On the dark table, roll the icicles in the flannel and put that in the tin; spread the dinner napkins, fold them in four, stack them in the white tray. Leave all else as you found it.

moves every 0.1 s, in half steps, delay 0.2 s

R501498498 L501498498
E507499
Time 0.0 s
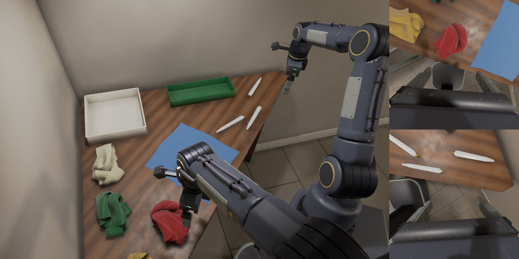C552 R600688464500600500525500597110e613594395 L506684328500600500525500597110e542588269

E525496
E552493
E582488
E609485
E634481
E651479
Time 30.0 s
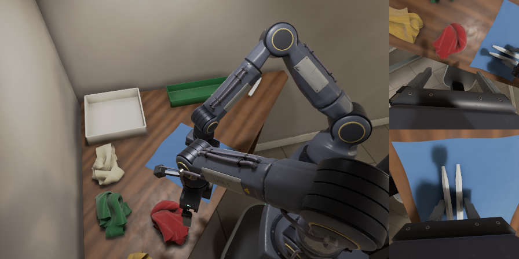C552 R513719388500600500413500549044e564613425 L506684329500600500525500597110e552578285

R502498499
R502498499500500500497
hold
hold
hold
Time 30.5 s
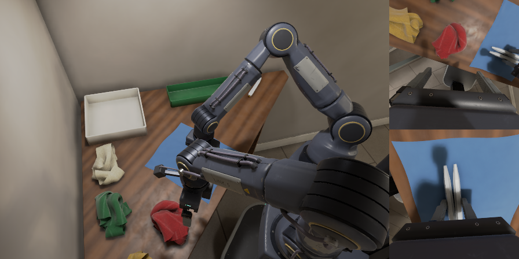C552 R514719388500600500413500549038e564613425 L506684329500600500525500597110e552578285

R502500499500500500506
hold
hold
R501498502
hold
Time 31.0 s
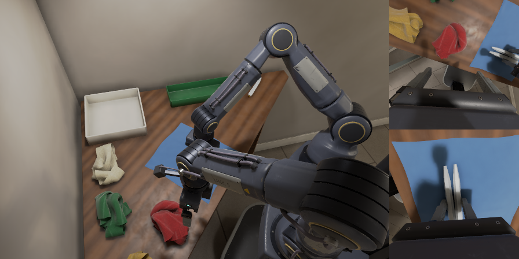C552 R514719388500600500413500549040e564613424 L506684329500600500525500597110e552578285

hold
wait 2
R503482501
R504464503e517486509
R508452507e526478513
R514448517e534472515
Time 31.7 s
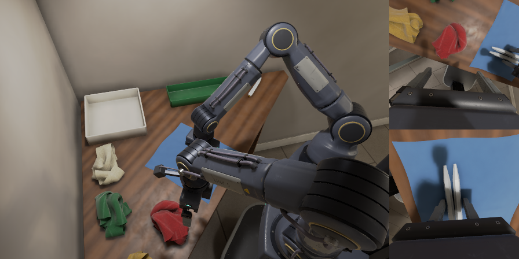C552 R514718388500600500413500549044e565612425 L506684329500600500525500597110e552578285

R528458542e544472526
R541474564e553476537
R548488576e558480541
R551496579e559484540
R551498579
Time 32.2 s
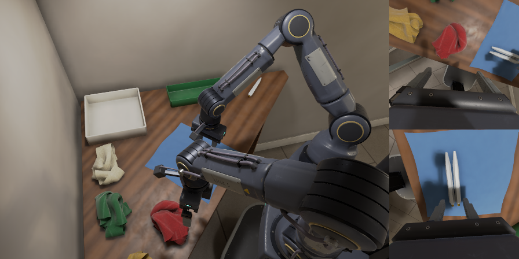C552 R519707397500600500413500549044e575605431 L506684329500600500525500597110e552578285

R552496581
R553496582
R552498581
R552498581
R551496582
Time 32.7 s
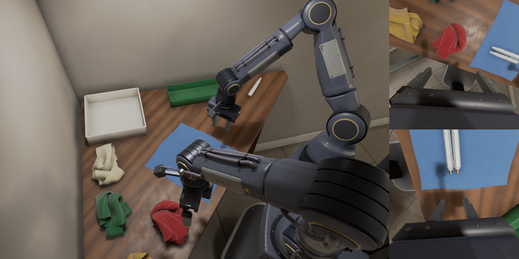C552 R533706419500600500413500549044e593601440 L506684329500600500525500597110e552578286

R552496581
R553496582
R552496581
R552498581
R551498579e545504511
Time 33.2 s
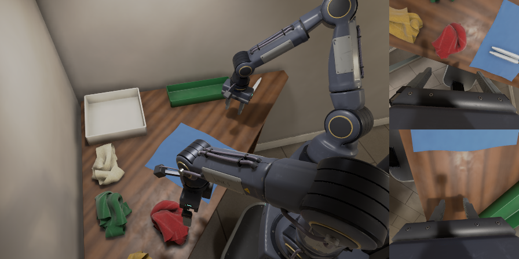C552 R549705444500600500413500549044e612598445 L506684329500600500525500597110e552578286

R551496582e544506512
R550496580
R552496581
R551496579
R551498579
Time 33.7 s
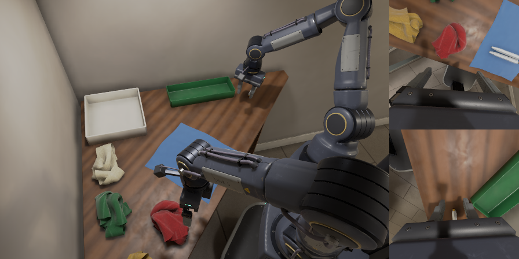C552 R562705465500600499413500549044e621599447 L506684329500600500525500597110e552578286

R544508565
R534516552
R522526536
R514534520
R508540509
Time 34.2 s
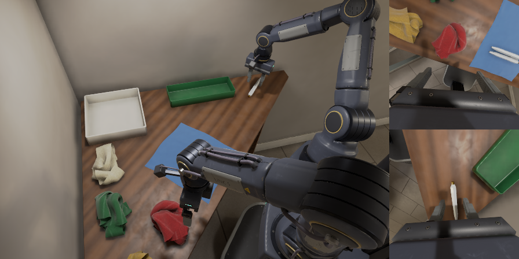C552 R574707484500600499413500549044e627602450 L506684329500600500525500597110e551578286

R504540503
R503536501
R500530500
R500516500
hold
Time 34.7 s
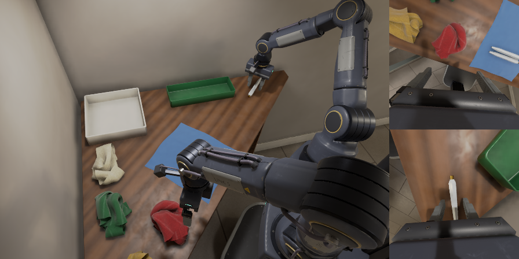C552 R576718487500600500413500549044e626609456 L506684329500600500525500597110e551578286

hold
hold
R501498497501500502497
R501498497501500502496
R501498497500500500500
R501498497500500500497
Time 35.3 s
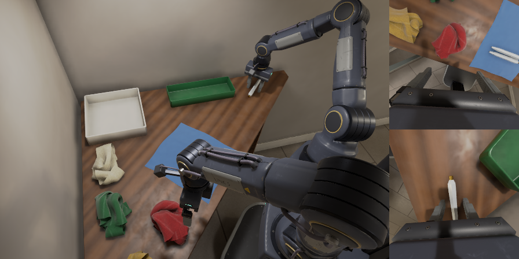C552 R576720488500600500413500549044e626609456 L506684329500600500525500597110e552578286

hold
R502498499500500500497
hold
R502498499500500500497
hold
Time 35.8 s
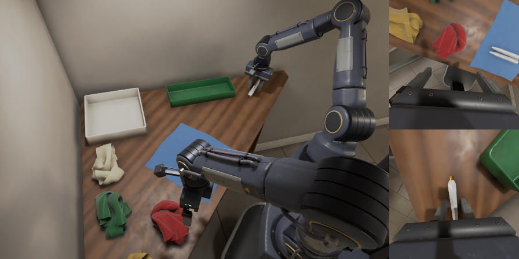C552 R576720487500600500413500549034e626609456 L506684329500600500525500597110e551578286

R501498497500500500497
hold
R501498497500500500497
hold
R500498500500500500497
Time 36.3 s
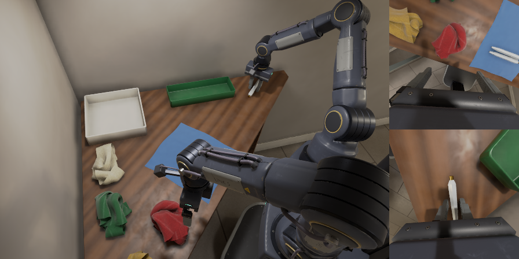C552 R576720487500600500413500549024e626609456 L506684329500600500525500597110e551578286

hold
R501498497500500500497
R501498497
R502498499500500500497
hold
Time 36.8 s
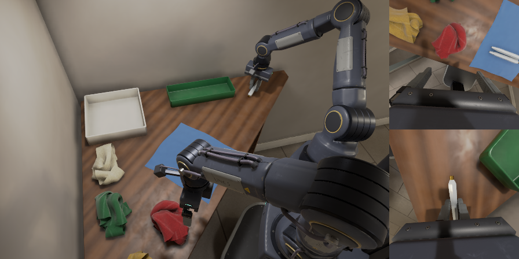C552 R576720487500600499413500549019e626609456 L506684329500600500525500597110e551578286

hold
hold
hold
R498482497
R497464495
R496448489
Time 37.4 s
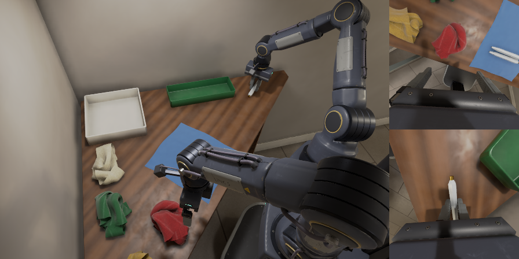C552 R576718487500600499413500549017e626609455 L506684329500600500525500597110e551578286

R495444482
R482448469
R470458450e497476479
R461476435e488482484
R455490424e479486487
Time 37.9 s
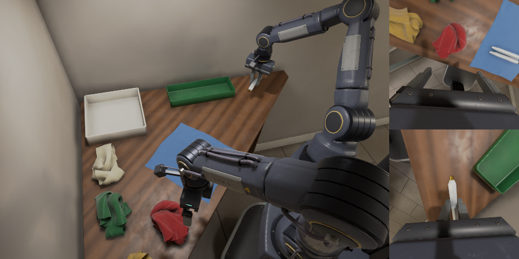C552 R572706482500600500413500549017e627602450 L506684329500600500525500597110e551578286

R451496417e472490491
R451498417e468494493
R452498419e466496492
R451498417e462498494
R451498417e458500494
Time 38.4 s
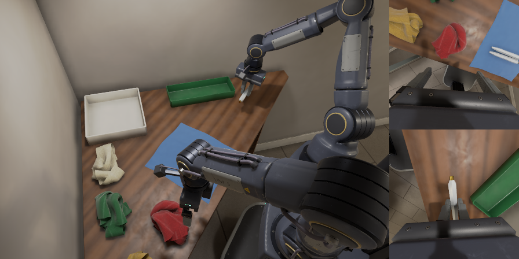C552 R558704459500600500413500549017e619598446 L506684329500600500525500597110e552578286

R452498419e455502493
R451498417e452504493
R451496417e449506492
R449496418
R449498418
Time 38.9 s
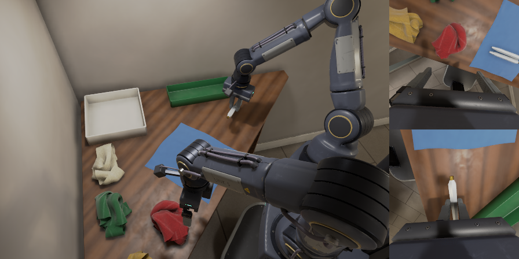C552 R545704438500600500413500549017e609598444 L506684329500600500525500597110e552578286

R452498419
R451498417
R452498419
R452498419
R452496419
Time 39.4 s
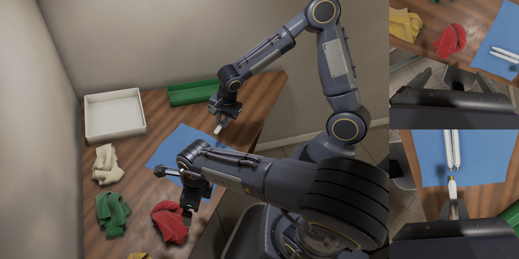C552 R531704416500600500413500549017e593600440 L506684329500600500525500597110e552578286

R451496417
R452498419e439522465
R455500424e443524463
R464504440e454520466
R473510453e462518473
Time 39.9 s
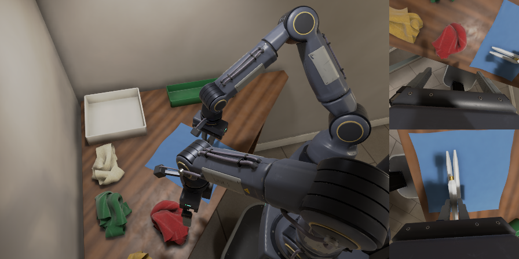C552 R518703394500600500413500549017e576604430 L506684329500600500525500597110e552578286

R483514470e472516483
R490518483
R495520491
R499522494
R501524497
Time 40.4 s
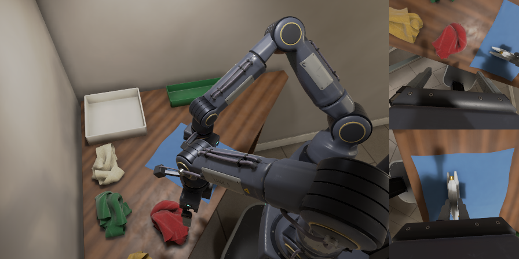C552 R512707384500600500413500549017e567608424 L506684329500600500525500597110e552578286

R502526499
R500522500
R502520499
R502512499
R502502499
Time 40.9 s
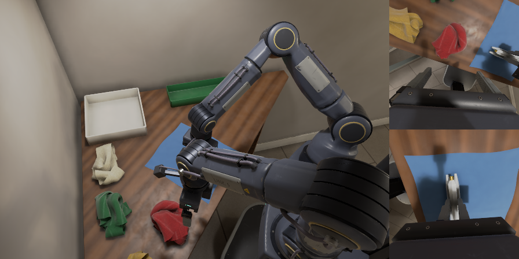C552 R511715383500600499413500549017e563612423 L506684329500600500525500597110e552578286

hold
hold
R503498501500500500505
hold
hold
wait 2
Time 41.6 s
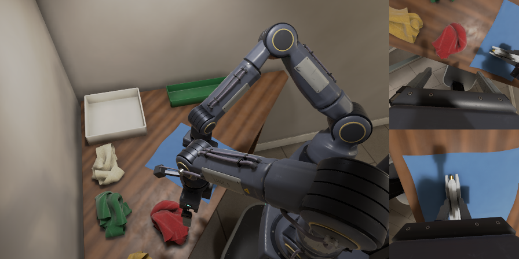C552 R511715383500600499413500549022e563613423 L506684329500600500525500597110e552578286

hold
hold
hold
hold
hold
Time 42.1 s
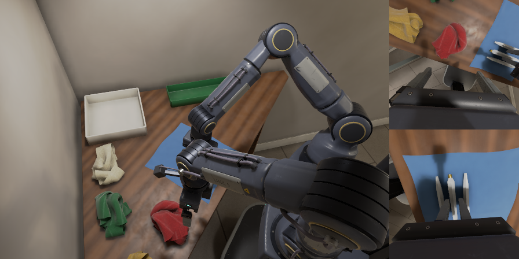C552 R511715383500600499413500549022e563613423 L506684329500600500525500597110e552578286

L502498499500500500460
R500494500 L503500501500506500460
R500490500 L505502504500514500460
R503484501 L505504509500522500460
R503480501 L506506510500530500460
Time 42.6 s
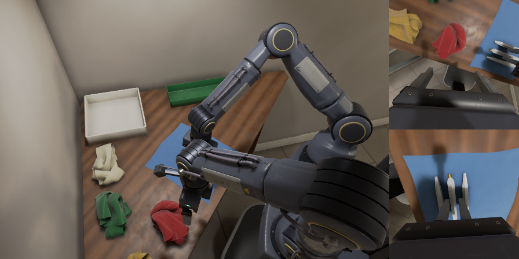C552 R511714383500600500413500549022e563612423 L506684329500600500528500596095e551578286

R503478501 L506506510501532502463
R503478501 L506506510501534502500
R505480502 L507508512500534500500
R508482502 L508510514500536500500
R512486505 L509510516500534500500
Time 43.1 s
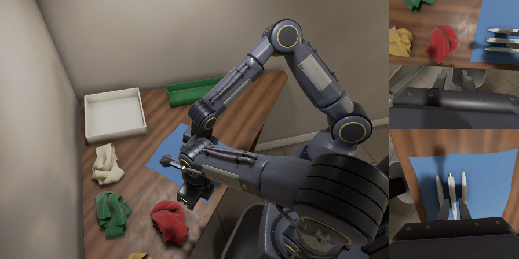C552 R512709384500600500413500549022e566609423 L507686332500600500558500582036e549578288

R515488506 L509508516500534500500
R517490506 L509510516500534500500
R520494507 L510512517500534500500
R525496507 L511514519500534500500
R525498507 L512514521500534500500
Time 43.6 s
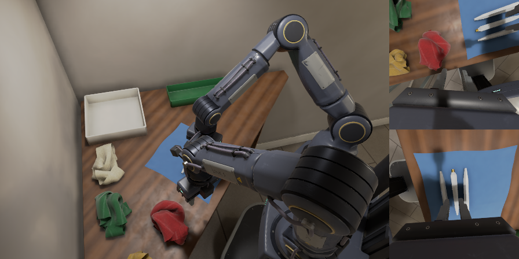C552 R515706385500600499413500549022e569607424 L509689336500600500579500561036e547579290

R527500508 L513514523500534500500
R526500510 L512514521501534502500
R526500510 L512514521503534501500
R527500508 L512514521502534499500
R527500508 L512514521500534500500
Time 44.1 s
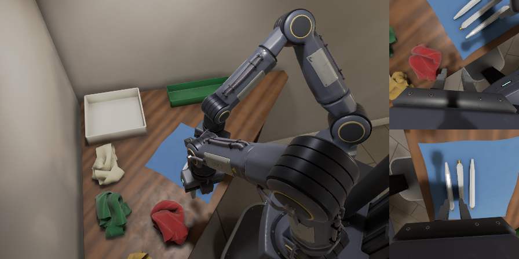C552 R522706388500600499413500549022e574603427 L512694343500600500596500529036e542580295

R525500509 L512514521500534500500
R525498509 L512516521500534500500
R528500509 L512516521500534500500
R527500508 L512514521500534500500
R527500508e515496510 L511514519500534500500
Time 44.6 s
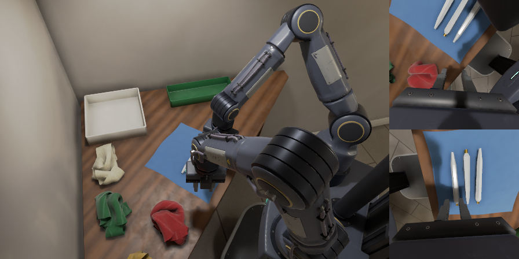C552 R528706390500600499413500549022e578601428 L514698348500600500600500499036e539582300

R527500508e515496510 L511514519501534502500
R525502509e514496508 L512516521501534502500
R523504508 L511516519500534500500
R520506507 L509518516500532500500
R516508505 L508518514500526500500
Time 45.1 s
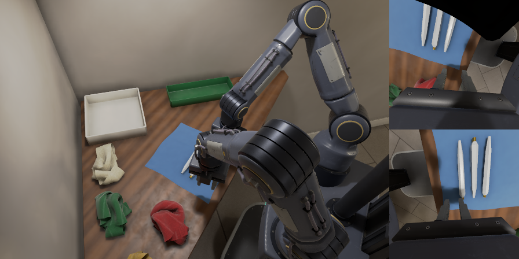C552 R536707392500600499413500549022e583599431 L517703354500600500593500464036e534585306

R515510503 L509520511500518500500
R513516502 L508526509
R510524501 L507534508
R506528499 L506538506
R503530498 L505538504
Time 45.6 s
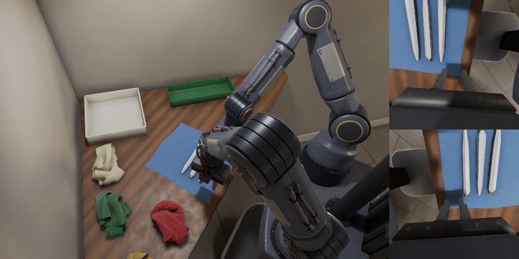C552 R539711393500600499413500549022e583599431 L519709357500600500587500451036e531587311

R502528499 L504534503
R502524499 L503528501
R502512499 L503514501
hold
L502500499
